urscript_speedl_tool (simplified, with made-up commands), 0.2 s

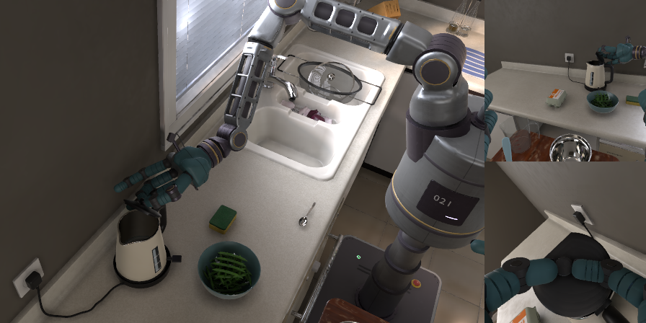R -177 1059 870, -71 18 -68, -48 58 66, 16, tips 0 -24 207, 37 124 232, 0 20 210, -37 133 230. L 645 864 529, -99 7 10, 11 5 99, 202, tips 0 120 232, 37 -117 234, 0 -117 234, -37 -117 234. Camera 1342, 7 70 71, 99 -10 0

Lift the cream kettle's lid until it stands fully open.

right: speedl(in_tool([0.020, 0.013, -0.068, 0.59, 0.25, 0.30]), a=5)
right: rq_move(253)
right: set_thumb([0.000, 0.000, 0.000])
right: set_index([0.000, 0.000, 0.000])
right: set_middle([0.000, 0.000, 0.000])
right: set_ring([0.000, 0.000, 0.000])
left: speedl(in_tool([0.000, 0.000, -0.001, 0.00, 0.00, 0.00]), a=5)
left: rq_move(0)
left: set_thumb([0.000, 0.000, 0.000])
left: set_index([0.000, 0.000, 0.000])
left: set_middle([0.000, 0.000, 0.000])
left: set_ring([0.000, 0.000, 0.000])
